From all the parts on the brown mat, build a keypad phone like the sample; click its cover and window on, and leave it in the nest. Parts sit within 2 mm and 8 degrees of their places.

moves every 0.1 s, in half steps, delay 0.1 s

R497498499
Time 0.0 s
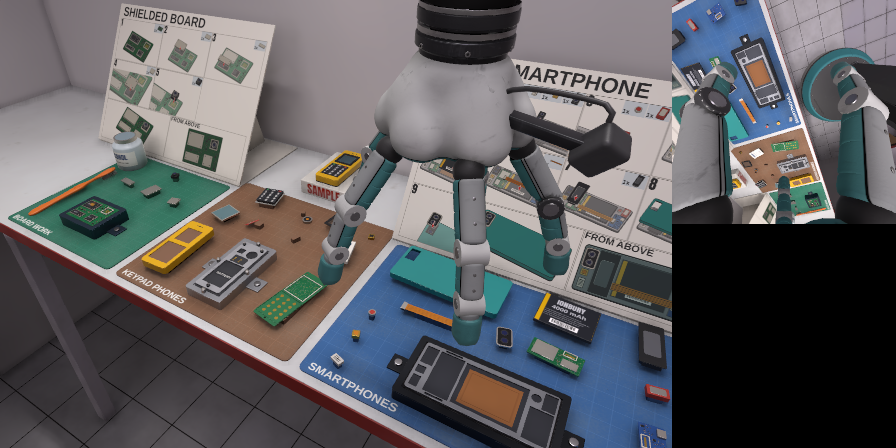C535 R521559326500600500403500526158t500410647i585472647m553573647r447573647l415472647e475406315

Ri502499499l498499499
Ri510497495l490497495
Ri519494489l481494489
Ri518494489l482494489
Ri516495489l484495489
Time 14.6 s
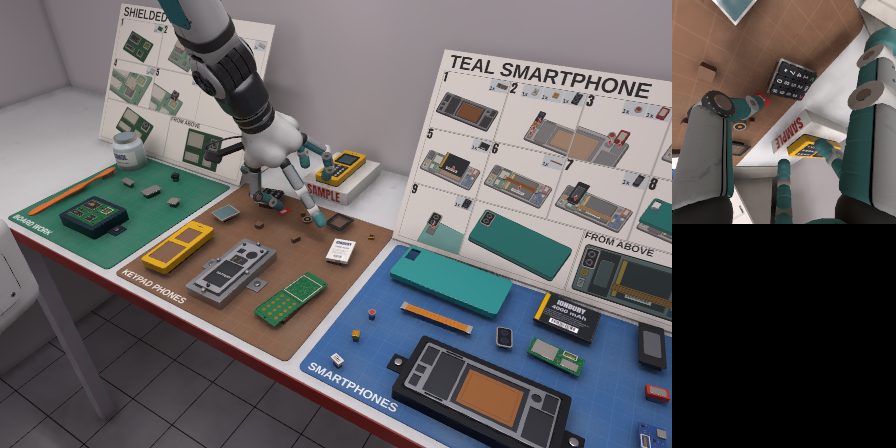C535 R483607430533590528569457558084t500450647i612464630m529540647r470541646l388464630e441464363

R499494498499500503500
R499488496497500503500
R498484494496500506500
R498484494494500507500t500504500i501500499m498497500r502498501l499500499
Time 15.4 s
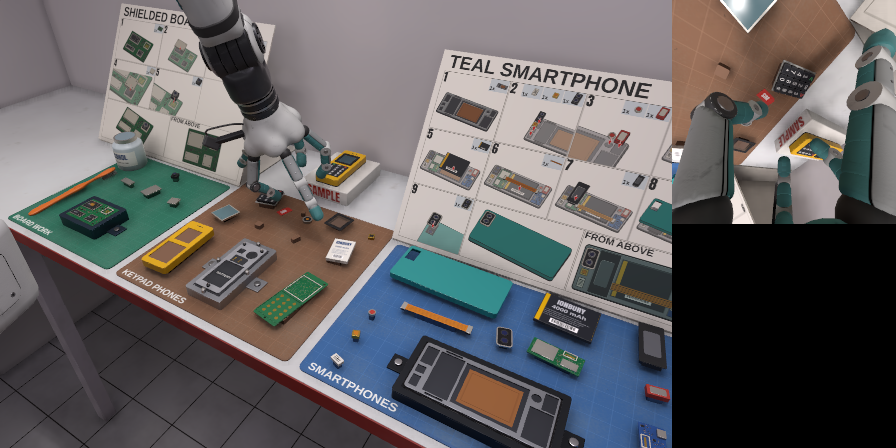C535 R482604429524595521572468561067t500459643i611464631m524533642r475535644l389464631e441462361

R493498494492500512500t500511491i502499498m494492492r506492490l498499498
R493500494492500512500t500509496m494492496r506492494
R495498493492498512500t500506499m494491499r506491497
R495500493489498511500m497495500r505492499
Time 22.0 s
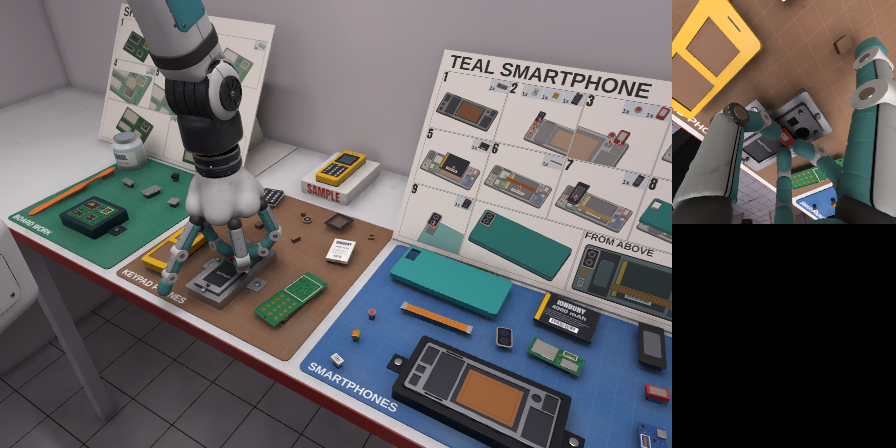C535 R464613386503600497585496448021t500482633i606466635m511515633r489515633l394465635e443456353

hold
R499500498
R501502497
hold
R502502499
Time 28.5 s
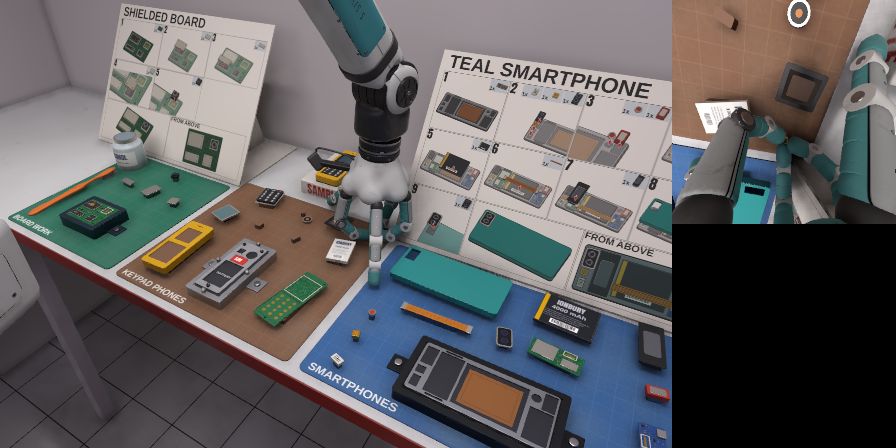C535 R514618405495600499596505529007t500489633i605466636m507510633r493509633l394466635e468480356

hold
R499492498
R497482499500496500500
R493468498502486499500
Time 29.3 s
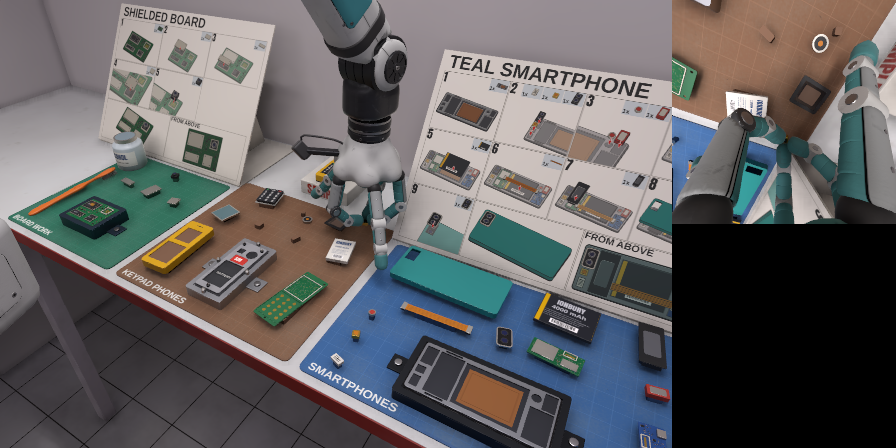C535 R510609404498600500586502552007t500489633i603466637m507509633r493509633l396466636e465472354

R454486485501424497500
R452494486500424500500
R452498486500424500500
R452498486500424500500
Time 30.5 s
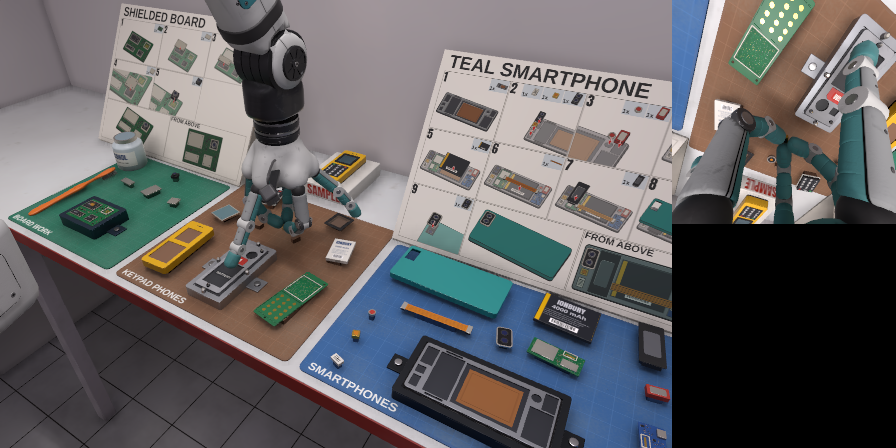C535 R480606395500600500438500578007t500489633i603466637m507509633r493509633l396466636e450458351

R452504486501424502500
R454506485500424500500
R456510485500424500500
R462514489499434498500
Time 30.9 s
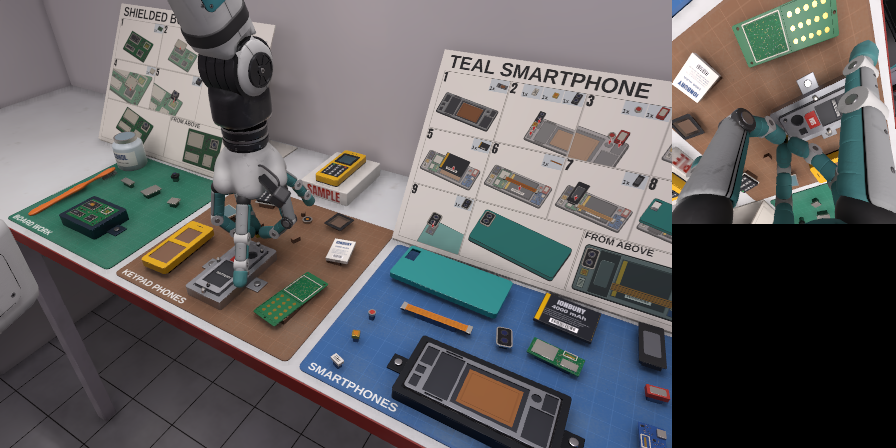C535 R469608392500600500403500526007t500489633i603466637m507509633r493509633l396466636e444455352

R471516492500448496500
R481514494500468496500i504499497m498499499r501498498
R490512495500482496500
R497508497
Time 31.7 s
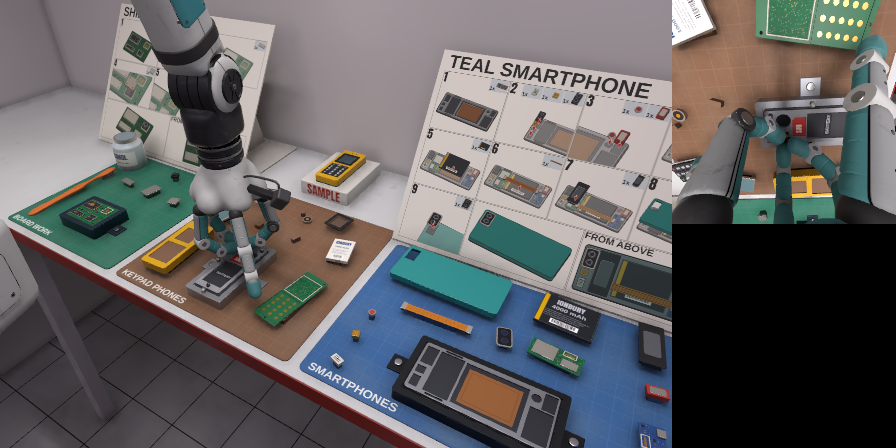C535 R464612391504600499400504497007t500489633i607465634m507509633r493509633l396466636e442457355

R501500497502498499500
R501500497500496500500
R500500496500496500500
R501500497499496498500
R501502497
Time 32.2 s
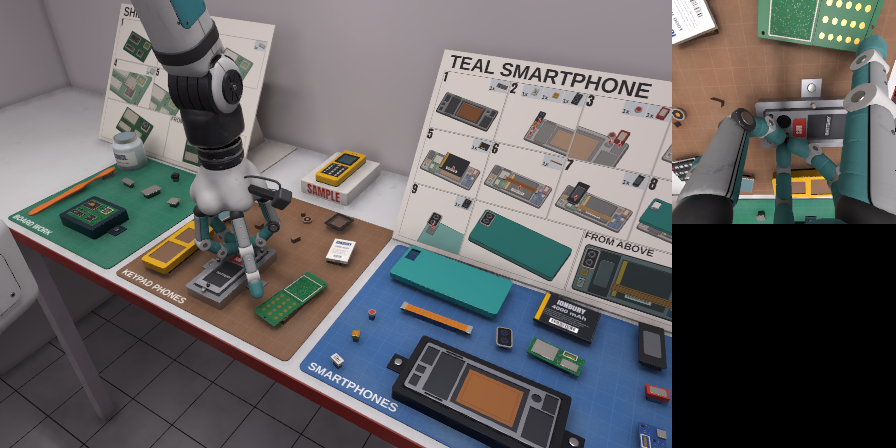C535 R465612391504600500400504495007t500489633i607465634m507509633r493509633l396466636e442457355

R499504498500498500500
R499504498
hold
hold
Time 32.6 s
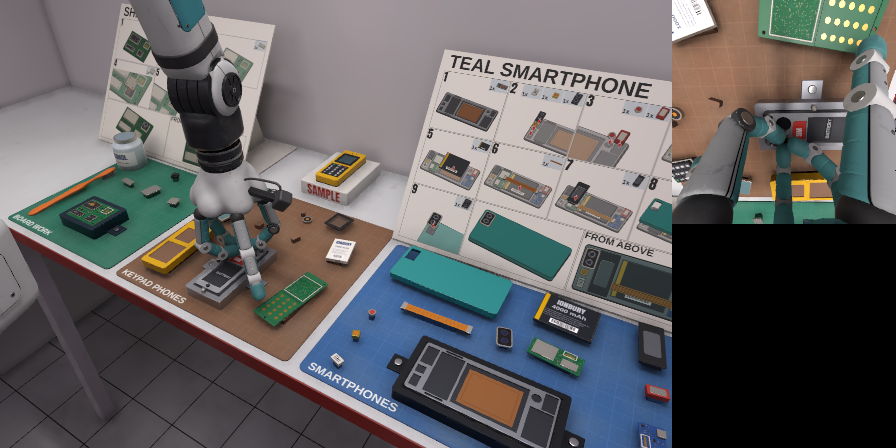C535 R465613391505600499400505494007t500489633i607465634m507509633r493509633l396466636e442457355

hold
Rt500501499m499500499r501499499
Rt500501500m499500500r500499500
Rt500499500m500501500r500501500
Rm501501500r499501500
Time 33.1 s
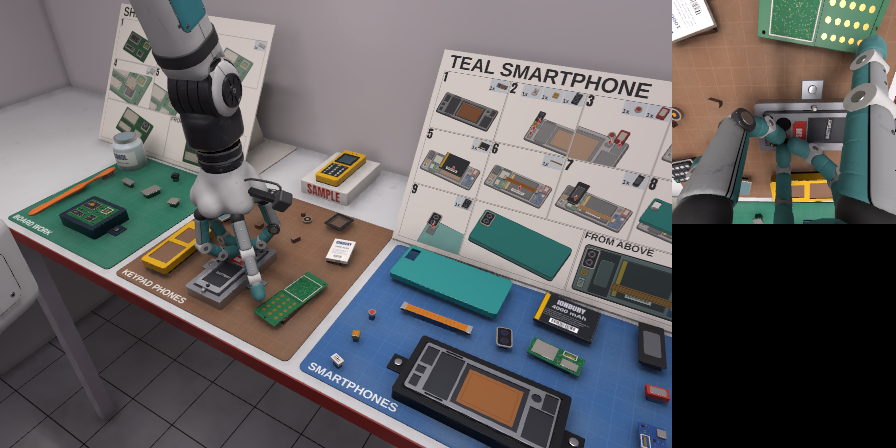C535 R465613391505600499400505494007t500489633i607465634m507510633r492509633l396466636e442457355

Rt500498500r499502500
Rt500498500i503499498m501501500l496499497
Ri504499496r500501500l494498495
Ri504499496l493498495
Rl495498496
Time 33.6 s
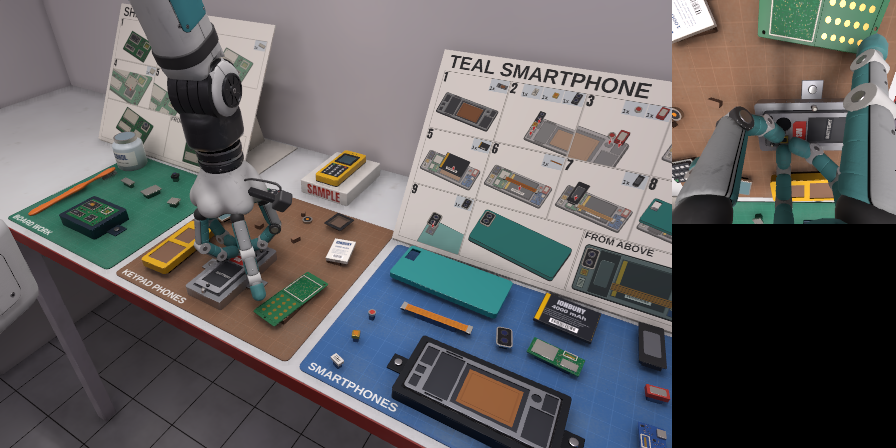C535 R465613391505600499400505494011t500487633i608465634m508511633r492511633l393466634e442457355

Ri505499495l497499497
hold
R501496497l498499498
R502492499l498499498
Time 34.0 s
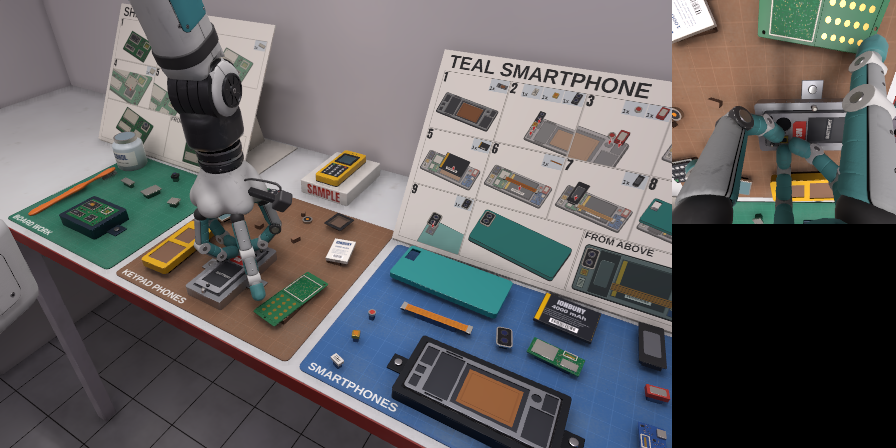C535 R465613391505600499400505494011t500487633i608465634m508511633r492511633l391465633e442457355

R506486504501496502500t500497500m501502500r499502500
R513478512501488504500t500495500m502504500r498503500l496499496
R527478526500478504500l496499496
R539484541500470504500r498502500
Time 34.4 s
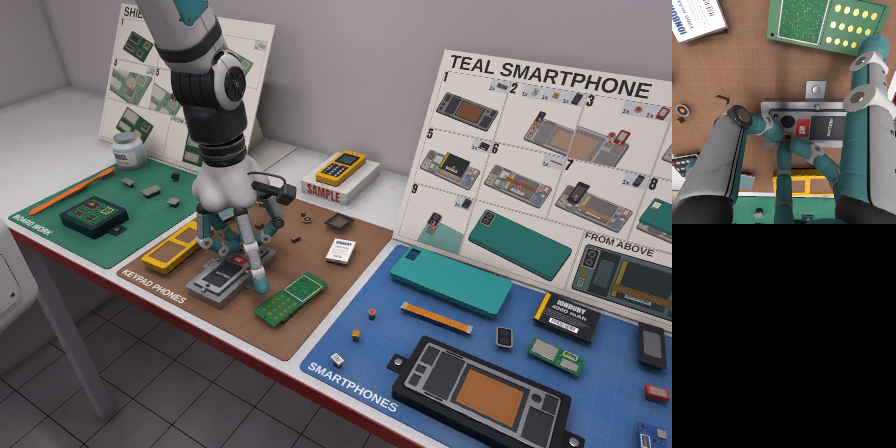C535 R466611392504600500401504490015t500484633i608465633m509512633r491512633l391464633e443456354

R550494552500462504500
R558500562500456504500
R561508565501454502500
R558512562500454500500
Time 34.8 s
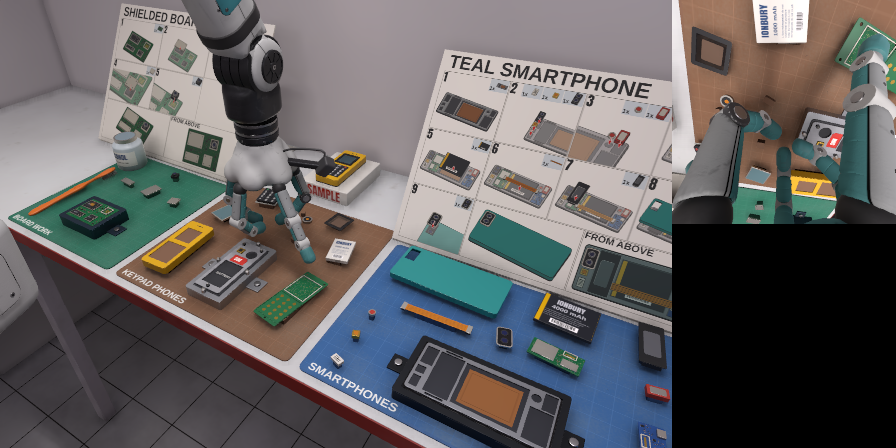C535 R476609403500600500407500464020t500482633i608465633m510515633r489514633l390465632e447461356

R548516552502460499500
R538516539502470499500m500500499
R524512525502480499500
R513506512502490499500
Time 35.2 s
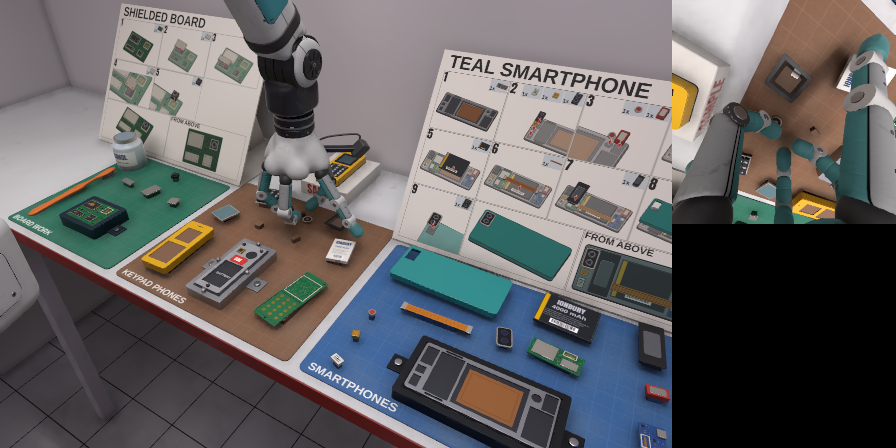C535 R486613415500600500421500439020t500482633i608465633m510515633r489514633l390465632e452470361

R503504503
hold
R499498498500500500500
hold
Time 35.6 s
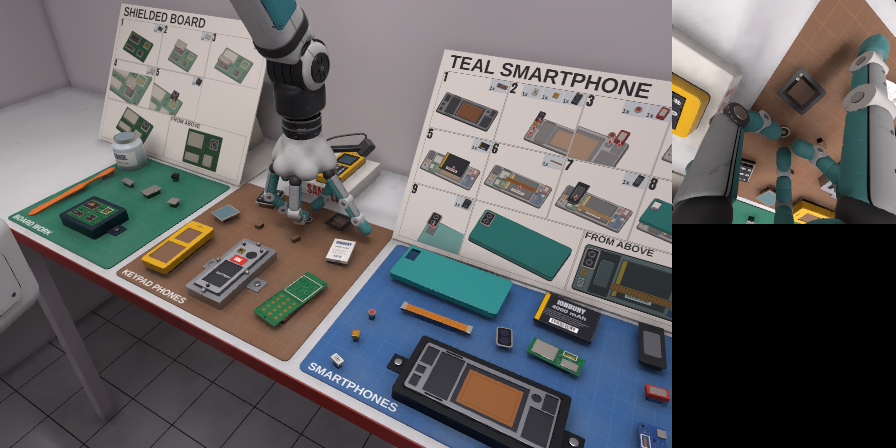C535 R488614417500600500424500435020t500482633i608465633m510515632r489514633l390465632e453472362

hold
R499506498
R499514498
R499516498499498498500
R500512500
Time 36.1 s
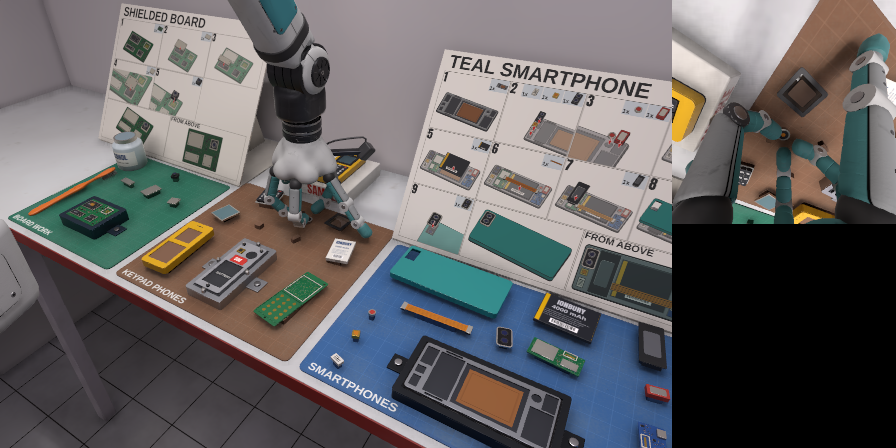C535 R488616417500600500424500435020t500482633i608465633m510515632r489514633l390465632e453473363

R499508498500500500500
R499504498
hold
R499500498
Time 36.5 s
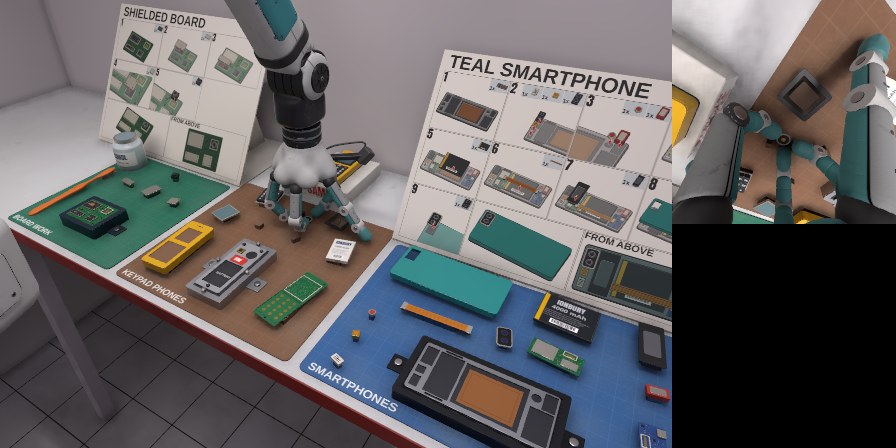C535 R488618417500600500424500435020t500482633i608465633m510515632r489514633l390465632e454475364

Rt500502500m499499501r502498500l497499497
Rt500506500m498496501r503496500
Rm497496500
Rt500506499m497495499r503496499
Rt500501499m498497499r501499499
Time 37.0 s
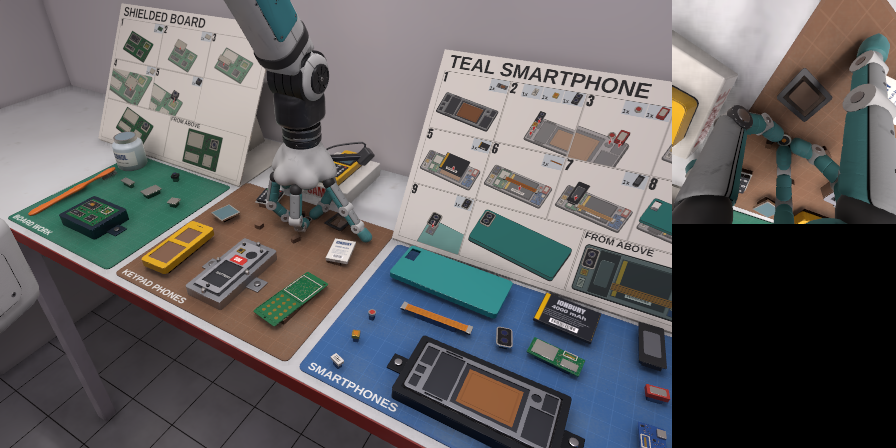C535 R488618417500600500424500435013t500486633i608465633m509512633r491512633l390465632e454475364

Rt500502498i504499497m499498499r502498498l498499498
Ri502499498m499499498l500499500
Ri500500499l501500501
Ri498500501r501499499
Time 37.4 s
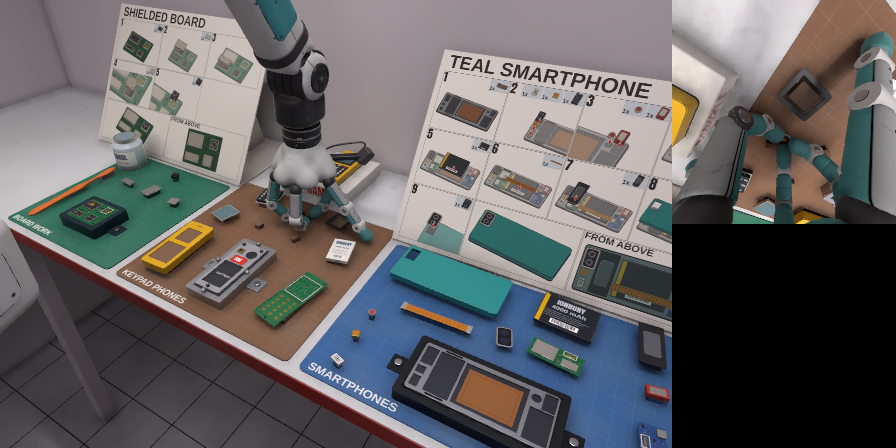C535 R488618417500600500424500435011t500487633i610465632m508511633r492511633l390464632e454475364

Ri495501504l501501501
hold
R499498498
R499492498
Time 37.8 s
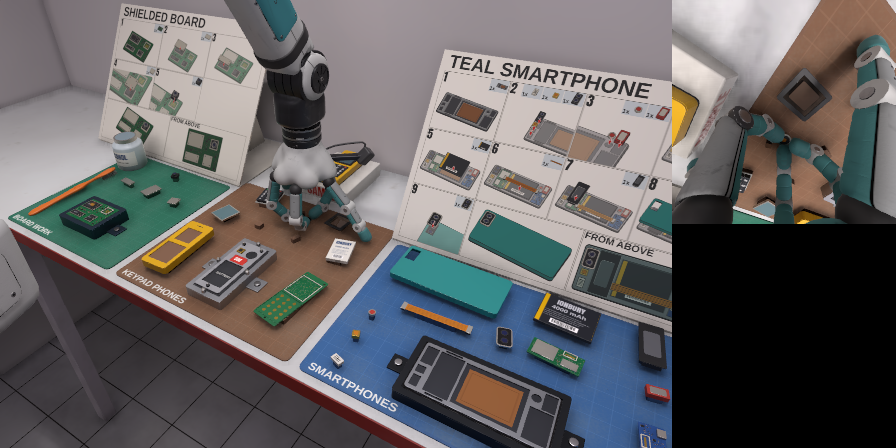C535 R488618417500600500424500435012t500487633i606465635m508511633r492511633l392465633e454475364

R499484496500502500500i498501501r501498499l501500501
R495472491500512500500
R489462483500524500500
R480462471500542500500
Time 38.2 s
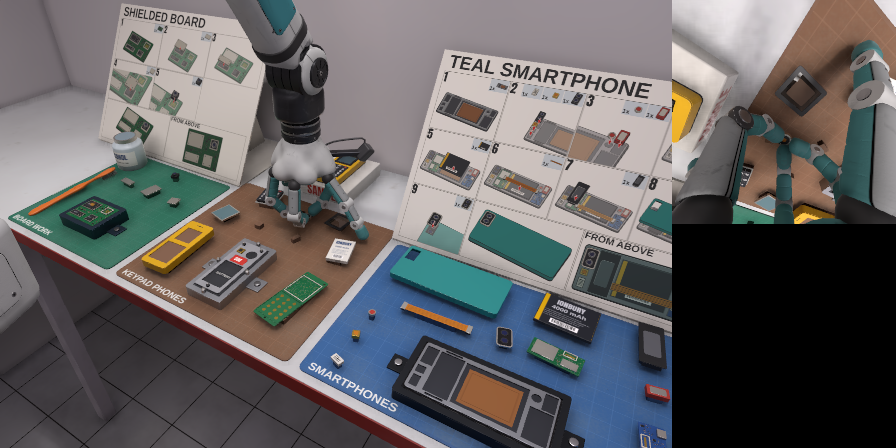C535 R487614416500600500421500439012t500487633i603467637m508511633r492511633l392465634e452470361

R474470459500556500500
R468482450500566500500
R464492445500570500500
R461498442500572500500
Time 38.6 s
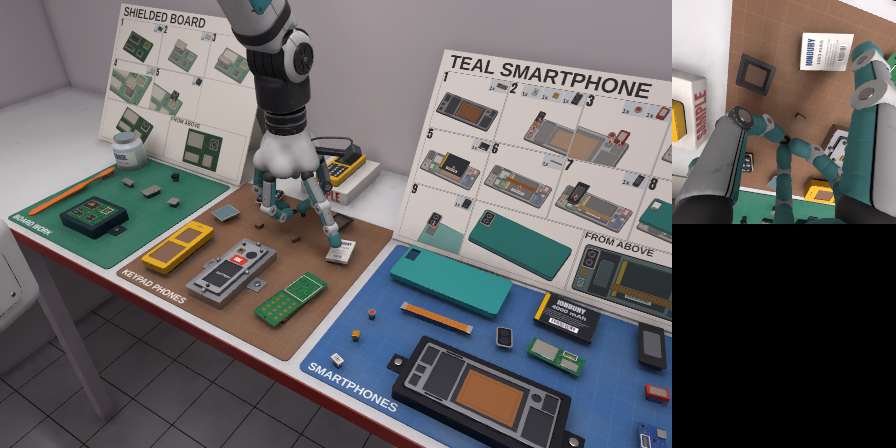C535 R482609408500600500404500471012t500487633i603467637m508511633r492511633l393465634e450464357

R462500444500574500500
R462500446500574500500
R465502447501570502500
R470504454499560503500
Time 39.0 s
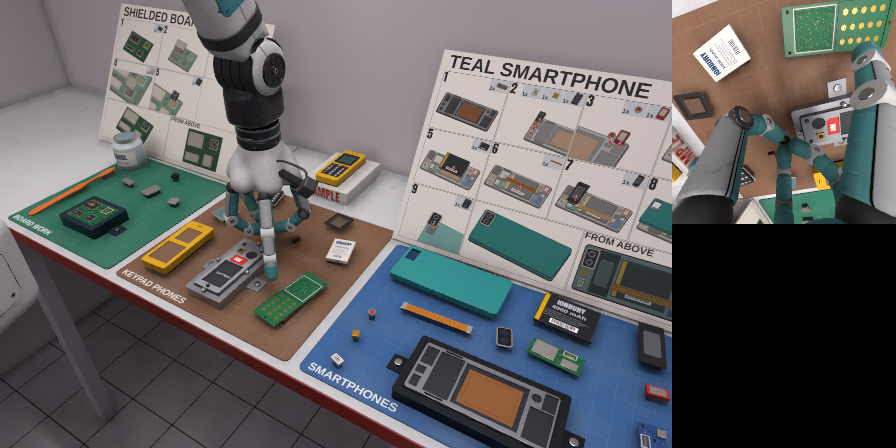C535 R474609397501600500403501525012t500487633i603467637m508511633r492511633l393465634e447458353

R478506464498550505500
R487508477498532507500
R496508489501516508500
R498508494501506508500
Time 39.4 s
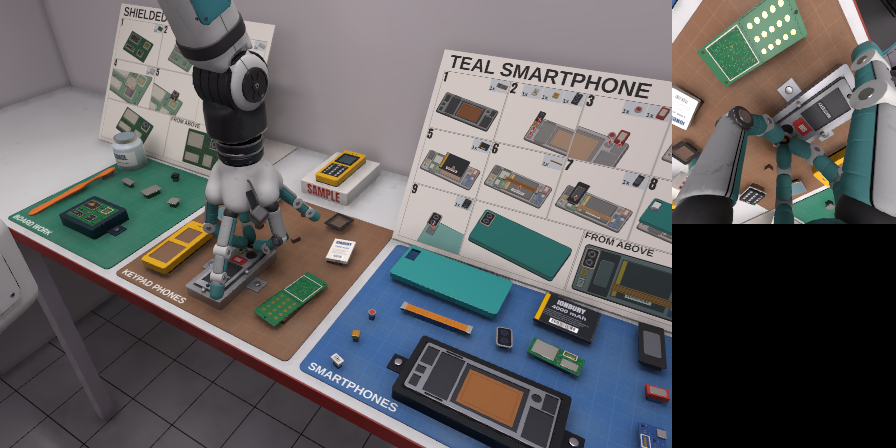C535 R469610389498600500418498558012t500487633i603467637m508511633r492511633l393465634e446456352

R499506496
R499504498
hold
hold
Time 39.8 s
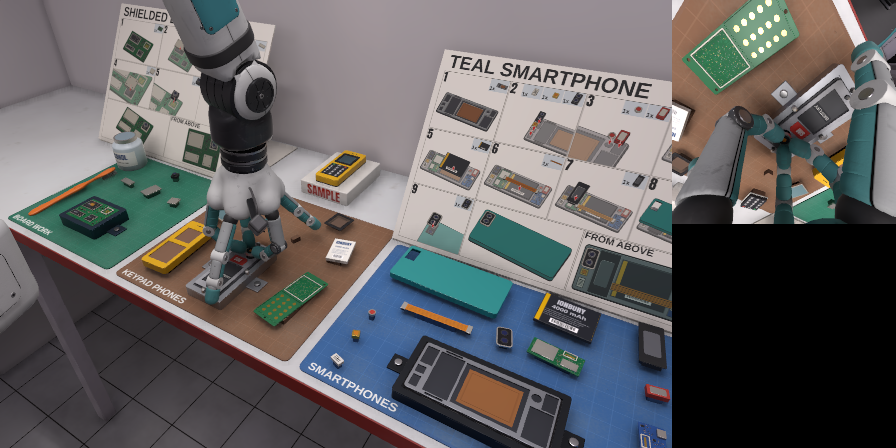C535 R469612389494600500420495560012t500487633i603467637m508511633r492511633l393465634e448457352

hold
R501502497
R501504497
R499504498m500499499r501498498
R499504498
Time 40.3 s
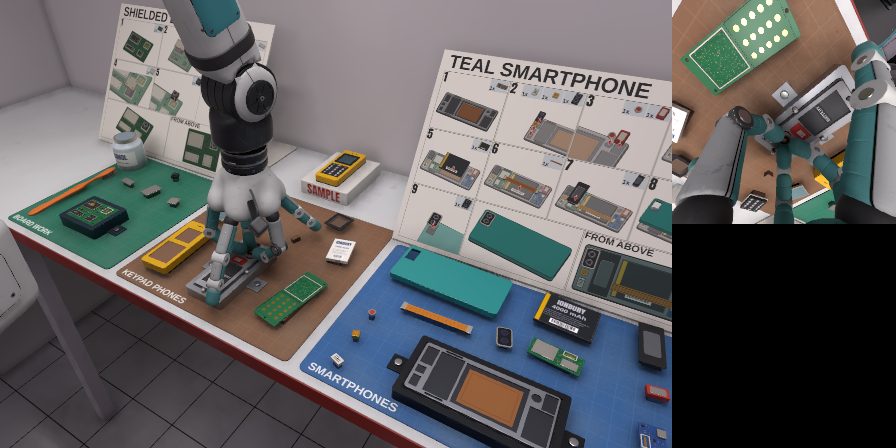C535 R469613388494600500420495560012t500487633i603467637m508511633r492511633l393465634e448458352

R499504498
hold
hold
Rm500499500r500498499
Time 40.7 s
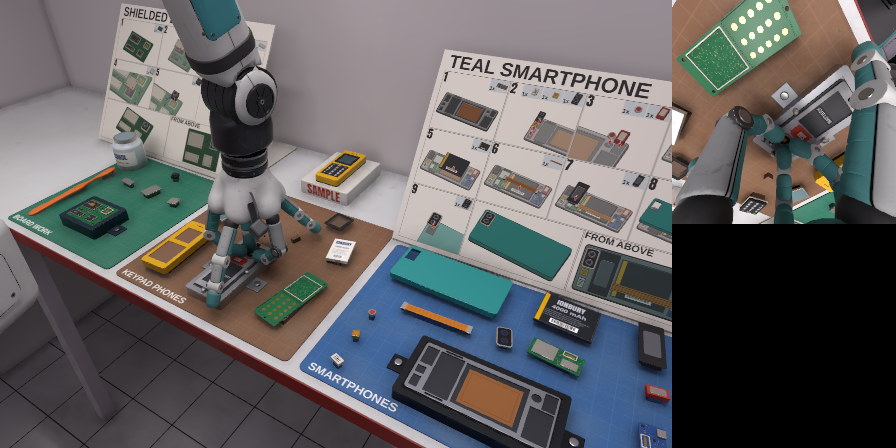C535 R469613388494600500420495560012t500487633i603467637m508511632r492511633l393465634e449458353

Rt500501500r500499500
Rt500499500m500501500r500501500
Rm500501500r500501500
Rt500498500m501501500r499501500
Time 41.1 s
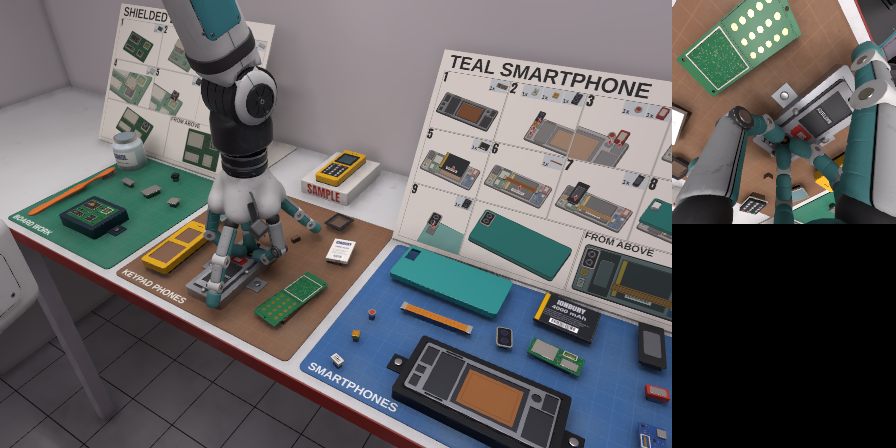C535 R469613388494600500420495560012t500487633i603467637m509511633r492511633l393465634e449458353

Rt500498500m501502500r499502500
Rt500498500m501501500r499501500
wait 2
R502494499
R504488499t500498500m501501500r499501500
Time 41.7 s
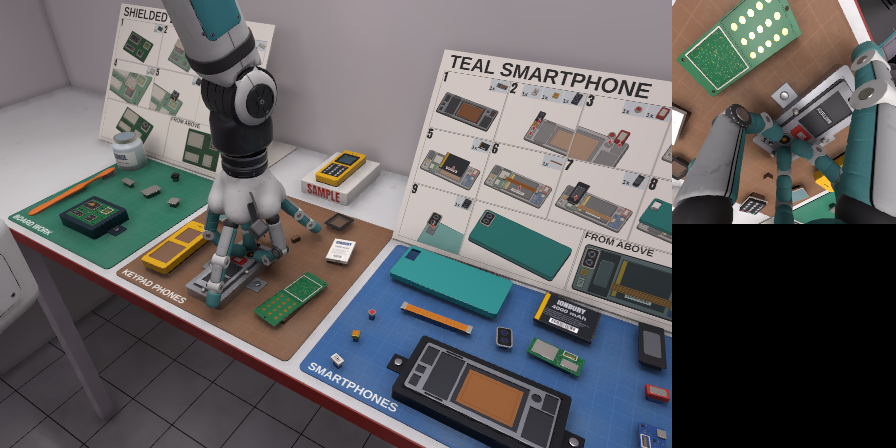C535 R469614388494600500420495560016t500484633i603467637m509513633r491513633l393465634e449458353

R513482499500496500500t500495500i504499498m503504500r497504500l498499498
R523478500500492500500t500492500i506498495m505507500r495507500l496499497
R544480503501486497500t500490500i507498495m506509500r494509500l496499496
R559488503500480496500t500491500i504498496m505508500r494508500l496499496
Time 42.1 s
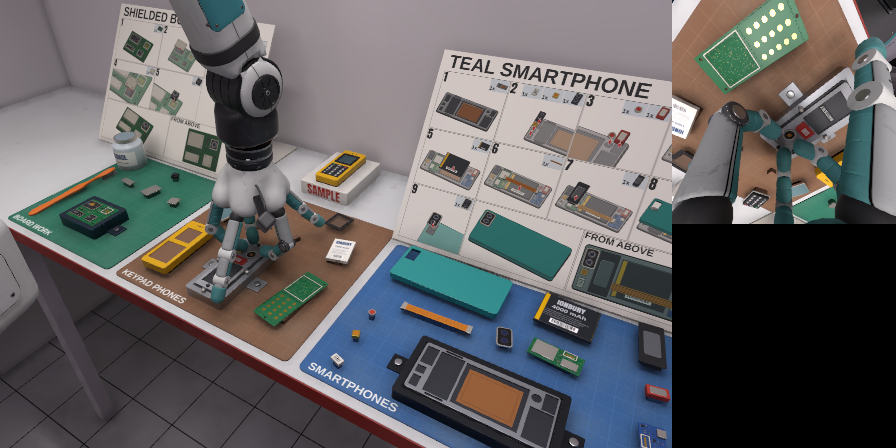C535 R471610389494600500418495558024t500480633i608465634m512516632r488516633l392465634e449457351

R574496504500478496500i502499498l497499497
R581502504500476496500i504499496
R581506504500476496500m501501500
R574510502500476496500i504499496l499500499
